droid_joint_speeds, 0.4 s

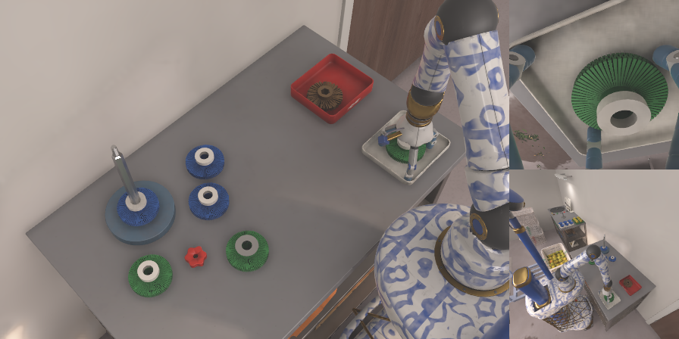R joints 24 43 -12 124 31 16 -15, 357 -211 20, 0 0 -100, 65 -76 0, 122, tips 0 -69 147, 60 35 147, -60 34 147. Torso joints 592. Base. Camera 1 610 1232, 41 -36 -84, -69 -72 -3

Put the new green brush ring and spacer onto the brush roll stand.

[-0.02, -0.03, -0.02, 0.01, -0.01, 0.02, 0.02, 0.22, 0.000, 0.022, 0.000, -0.014, -0.007, 0.000, 0.015, -0.011, 0.000, 0.000, 0.000, 0.000, 0.000]
